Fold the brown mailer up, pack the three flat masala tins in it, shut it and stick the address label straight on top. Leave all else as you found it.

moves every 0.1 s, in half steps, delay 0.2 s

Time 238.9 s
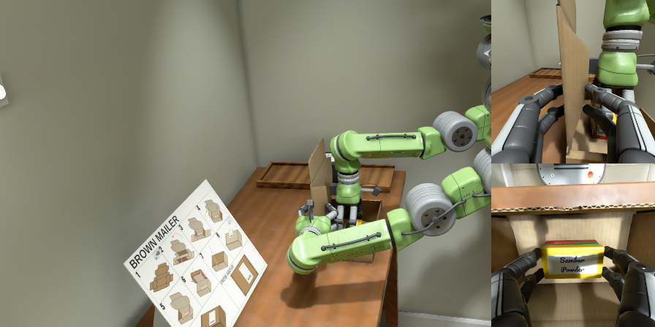C522 R555700606499600500467500405089t518447647i518552647m482551647r482447647e633637616 L532680596524508597597501476023t519525647i518486647m482488647r482524646e590650531

Lt500484494i500523489m500521489r500478492
Lt500474489i500535480m500533479r500466484
Lt500475488i500532479m500534477r500467482
Lt500480490i500526483m500530480r500472485
Lr500473485
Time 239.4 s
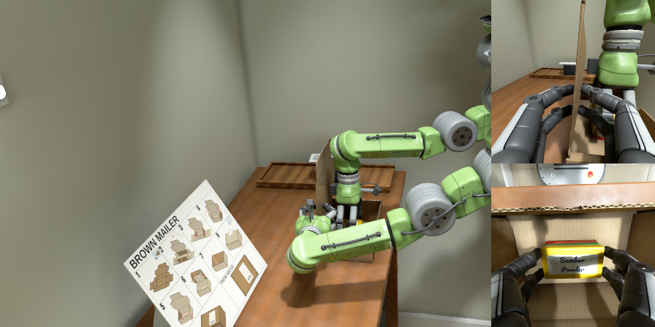C522 R555700606499600500467500405089t518447647i518552647m482552647r482447647e633637616 L533680597524508597597501476004t519516644i518497643m482495644r482514643e590650531

R502498501500500500500 Lt500481491
hold
hold
hold
hold
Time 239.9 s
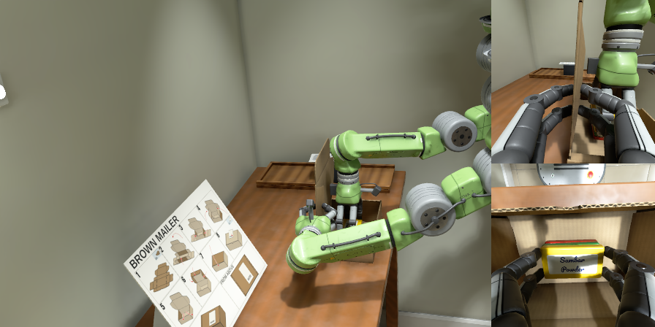C522 R555700606499600500467500405089t518447647i518552647m482552647r482447647e633637616 L532680597524508597597501476003t519516644i518496643m482495643r482514643e591650531

R502500501t500515500i500477499m500476499r500525499
Rt500504500i500493500m500493500r500507500
Rt500499500i500501500m500501500r500499500
Rt500499500i500501500m500501500r500499500
Rt500498500i500502500m500502500r500499500 Li500525484
Rt500498500i500502500m500502500r500498500
Rt500494500i500506500m500506500r500494500
Rt500493500i500508500m500508500r500492500
Rt500495500i500506500m500506500r500495500
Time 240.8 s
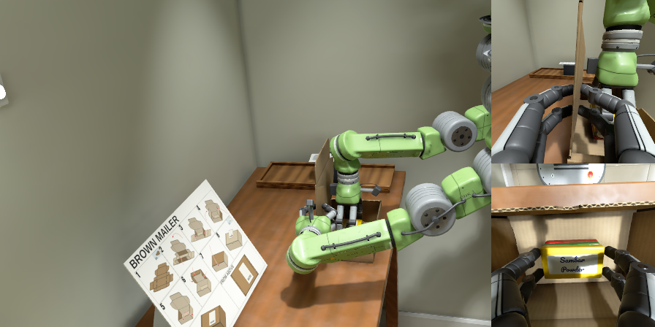C522 R555700606499600500467500405098t518442647i518556647m482556647r482442646e633637616 L532680597524508597597501476003t519516644i518496643m482495643r482514643e591650531

hold
hold
Rt500501500
hold
hold
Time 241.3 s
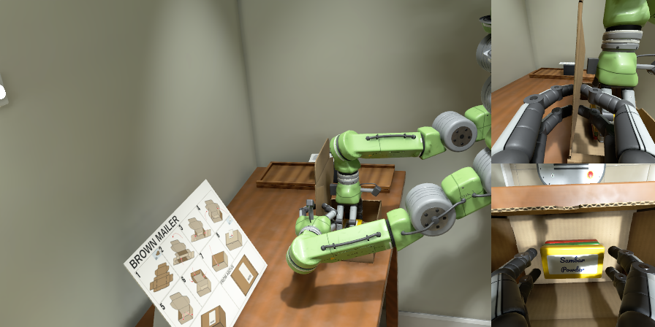C522 R555700606499600500467500405108t518438647i518562647m482562647r482437647e633637616 L532680597524508597597501476003t519516644i518496643m482495643r482514643e591650531

R504490500498502499500
R509456504495506497500 Li500525485r500472484
R513428511488512496500
R513430518480518495500e500472518
R516448526475522492500e499486524
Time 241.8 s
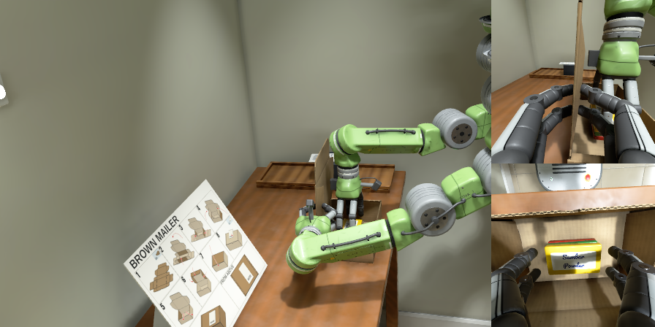C522 R557691607500600496463496407107t518438647i518562647m482562647r482437647e633633617 L532680597524508597597501476003t519515644i518496643m482495643r482514643e591650531

R516466535472524493500e502496528
R517480542472524493500e504500529
R520490546475524492500e505502530
R520494550475524492500e505504530
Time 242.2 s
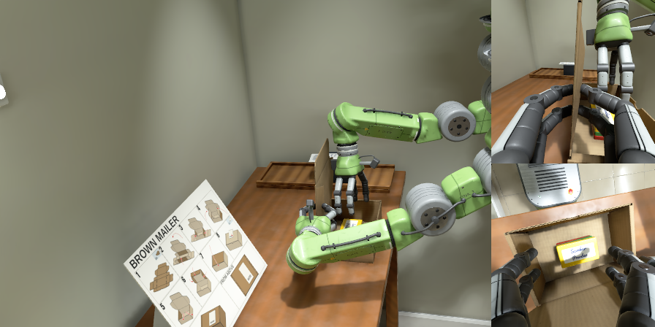C522 R559684612503598478449483416107t518438647i518562647m482562647r482437647e634632621 L532680597524508597597501476003t519515644i518496643m482495643r482514643e590650531

R521496553475524492500e504506531
R521498553475524492500e503504530
R520500550475524492500e503500530
R520500550475524492500
